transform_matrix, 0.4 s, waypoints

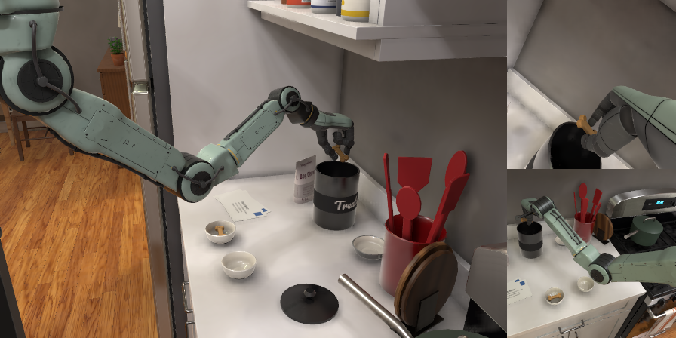R 799 363 226, 32 4 -95, 94 10 33, 9, tips 20 37 149, 21 77 150, 8 54 76, -14 52 68. Camera 283 -801 707, 20 90 -39, 98 -21 0
matrix: -0.111 0.939 0.324 0.799 0.994 0.104 0.039 0.363 0.003 0.326 -0.945 0.226; gripper: 0.009; thumb: 0.020 0.037 0.149; index: 0.021 0.077 0.150; middle: 0.008 0.054 0.076; ring: -0.014 0.052 0.068

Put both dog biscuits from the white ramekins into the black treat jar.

matrix: -0.110 0.986 0.126 0.797 0.994 0.108 0.019 0.366 0.005 0.127 -0.992 0.200; gripper: 0.000; thumb: 0.021 0.045 0.146; index: 0.023 0.067 0.147
